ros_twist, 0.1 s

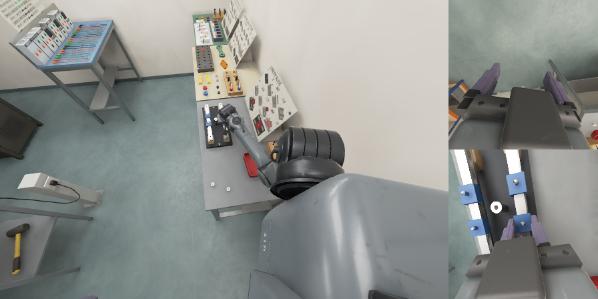R 310 -674 926, 16 -41 -90, -93 -36 0, 33. L 579 275 968, 0 0 -100, 0 -100 0, 94. Base. Head -77 60. Camera 174 -65 1673, 11 -49 -87, -98 -22 0

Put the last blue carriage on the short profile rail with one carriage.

right_twist: {linear: {x: -0.001, y: -0.013, z: 0.000}, angular: {x: 0.00, y: 0.00, z: 0.00}}
right_gripper: {position: 0.023}
left_twist: {linear: {x: 0.000, y: 0.000, z: 0.000}, angular: {x: 0.00, y: 0.00, z: 0.00}}
left_gripper: {position: 0.094}
cmd_vel: {linear: {x: 0.000, y: 0.000}, angular: {z: 0.00}}
head: {pan: 0.00, tilt: 0.00}
